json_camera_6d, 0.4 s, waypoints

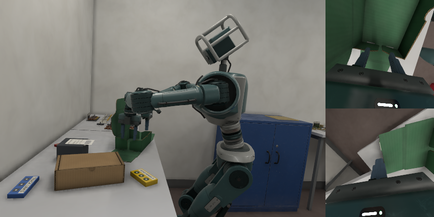R -113 141 1475, -8 99 13, -17 11 -98, 0. L -181 151 1108, -9 98 15, 98 12 -16, 55. Base. Camera 379, 8 -99 -12
{"right": {"position": [-0.113, 0.141, 1.475], "rotation": [0.982, 0.098, -0.160, -0.171, 0.111, -0.979], "gripper": 0.000}, "left": {"position": [-0.181, 0.151, 1.108], "rotation": [0.175, -0.130, 0.976, 0.980, 0.118, -0.160], "gripper": 0.055}, "base": [0.000, 0.000, 0.000]}

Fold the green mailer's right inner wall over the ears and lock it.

{"right": {"position": [-0.117, 0.173, 1.478], "rotation": [0.982, 0.097, -0.159, -0.169, 0.110, -0.979], "gripper": 0.000}, "left": {"position": [-0.181, 0.162, 1.108], "rotation": [0.174, -0.124, 0.977, 0.981, 0.104, -0.162], "gripper": 0.056}, "base": [0.000, 0.000, 0.000]}
